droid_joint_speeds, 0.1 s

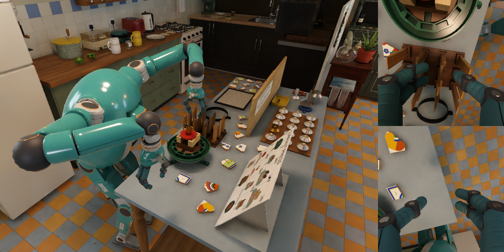R joints 95 105 -63 123 -71 90 -16, 375 -356 185, 1 0 -100, -52 -86 0, 45, tips 0 -32 145, 12 31 147, -12 31 147. L joints 116 68 -79 119 -73 87 -115, 408 144 172, 0 0 -100, -98 19 0, 40, tips 0 29 145, 12 -28 147, -12 -28 146. Torso joints 437. Base. Camera 622 -883 803, -19 80 -57, 97 24 1

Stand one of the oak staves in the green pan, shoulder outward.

[-0.01, 0.01, 0.00, -0.01, 0.00, -0.01, -0.01, 0.64, 0.000, 0.000, 0.000, 0.000, 0.000, 0.000, 0.000, 0.000, 0.000, -0.13, 0.03, -0.04, 0.05, -0.13, -0.05, -0.21, 0.69, 0.000, 0.000, 0.000, 0.000, 0.000, 0.000, 0.000, 0.000, 0.000, 0.000, 0.000, 0.000, 0.00]
